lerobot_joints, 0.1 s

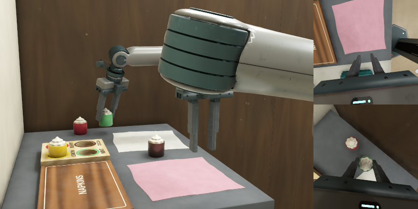R joints 95 31 -96 59 77 -79 62, 846 -344 73, 29 -18 -94, -52 -85 0, 54. L joints 100 37 -85 131 103 -93 33, 435 134 123, 0 0 -100, -87 -49 0, 37. Torso joints 618. Base. Camera 409 924 368, 17 -97 -18, -98 -18 1
{"right_j1.pos": 94.6, "right_j2.pos": 30.6, "right_j3.pos": -95.5, "right_j4.pos": 59.4, "right_j5.pos": 77.1, "right_j6.pos": -79.3, "right_j7.pos": 62.1, "right_grip.pos": 42, "left_j1.pos": 100.2, "left_j2.pos": 37.3, "left_j3.pos": -85.1, "left_j4.pos": 130.9, "left_j5.pos": 103.3, "left_j6.pos": -92.7, "left_j7.pos": 33.4, "left_grip.pos": 29, "t1.pos": 617.5, "forward.pos": 0.0, "left.pos": 0.0, "turn_left.pos": 0.0}

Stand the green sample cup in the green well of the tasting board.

{"right_j1.pos": 95.4, "right_j2.pos": 26.9, "right_j3.pos": -95.2, "right_j4.pos": 64.4, "right_j5.pos": 76.7, "right_j6.pos": -81.7, "right_j7.pos": 68.3, "right_grip.pos": 36, "left_j1.pos": 100.2, "left_j2.pos": 37.3, "left_j3.pos": -85.1, "left_j4.pos": 130.9, "left_j5.pos": 103.3, "left_j6.pos": -92.8, "left_j7.pos": 33.3, "left_grip.pos": 29, "t1.pos": 617.4, "forward.pos": 0.0, "left.pos": 0.2, "turn_left.pos": 0.0}
